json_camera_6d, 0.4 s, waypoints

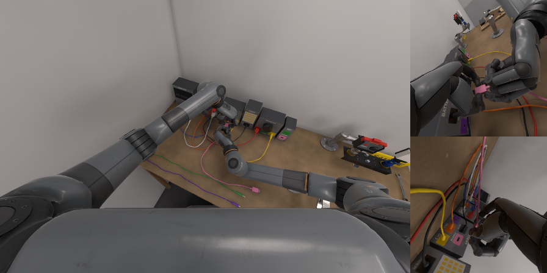R 107 -44 699, 40 -69 60, -91 -36 20, 0, tips 24 34 125, 25 64 123, 6 35 76, -12 33 68. L 116 -60 720, 4 55 83, -98 -14 14, 6, tips 17 -29 107, 25 -59 109, 6 -45 63, -14 -43 56. Base. Head 0 58. Camera 1486, 0 -53 -85
{"right": {"position": [0.107, -0.044, 0.699], "rotation": [-0.079, 0.624, 0.777, -0.913, -0.359, 0.195], "gripper": 0.000, "thumb": [0.024, 0.034, 0.125], "index": [0.025, 0.064, 0.123], "middle": [0.006, 0.035, 0.076], "ring": [-0.012, 0.033, 0.068]}, "left": {"position": [0.116, -0.060, 0.720], "rotation": [-0.196, 0.821, -0.537, -0.980, -0.144, 0.137], "gripper": 0.006, "thumb": [0.017, -0.029, 0.107], "index": [0.025, -0.059, 0.109], "middle": [0.006, -0.045, 0.063], "ring": [-0.014, -0.043, 0.056]}, "base": [0.000, 0.000, 0.000], "head": [-0.001, 1.014]}

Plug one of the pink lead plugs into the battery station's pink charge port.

{"right": {"position": [0.107, -0.046, 0.698], "rotation": [-0.076, 0.622, 0.779, -0.914, -0.355, 0.195], "gripper": 0.000, "thumb": [0.020, 0.054, 0.119], "index": [0.024, 0.056, 0.121], "middle": [0.006, 0.035, 0.076], "ring": [-0.013, 0.033, 0.067]}, "left": {"position": [0.117, -0.059, 0.721], "rotation": [-0.199, 0.820, -0.537, -0.980, -0.148, 0.136], "gripper": 0.000, "thumb": [0.020, -0.042, 0.102], "index": [0.024, -0.047, 0.102], "middle": [0.006, -0.045, 0.064], "ring": [-0.013, -0.042, 0.057]}, "base": [0.000, 0.000, 0.000], "head": [-0.001, 1.014]}
